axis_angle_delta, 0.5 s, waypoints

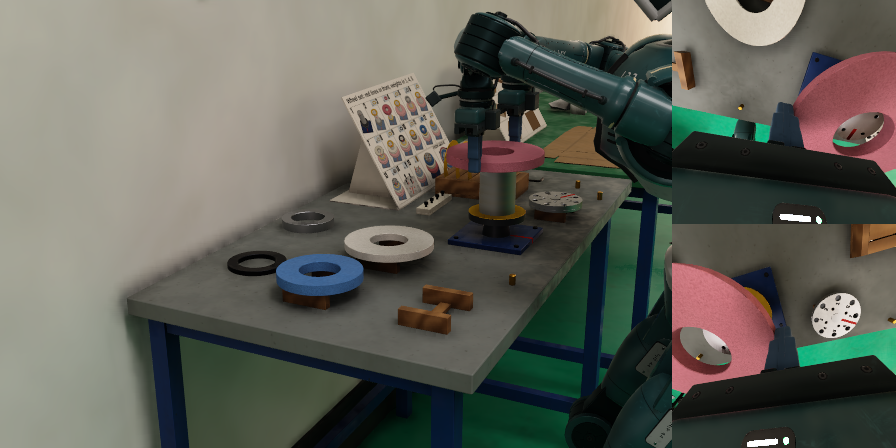R 332 -299 192, 0 -1 -100, -24 -97 1, 0. L 390 -89 191, -1 2 -100, -20 -98 -2, 0. Base. Camera 173 1563 620, 28 -91 -31, -96 -28 -3

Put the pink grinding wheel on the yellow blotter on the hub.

right position: 0.0 -0.5 -0.6; rotation: 0.90 -0.26 0.35 2.5
left position: -0.8 -3.3 -0.6; rotation: -0.98 0.01 -0.21 2.7
base: 0.0 0.0 0.0
